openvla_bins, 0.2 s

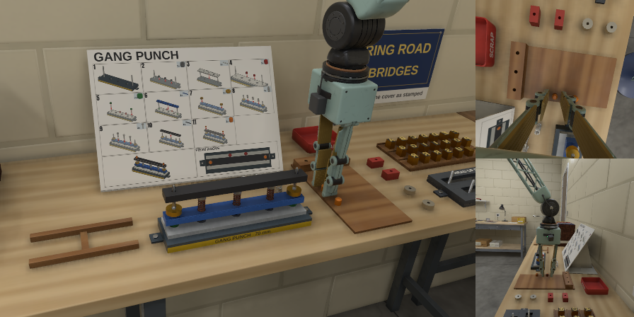R 194 50 984, -6 88 48, 35 46 -81, 32. Camera 533, 6 -88 -48

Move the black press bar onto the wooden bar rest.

129 108 117 128 128 128 70
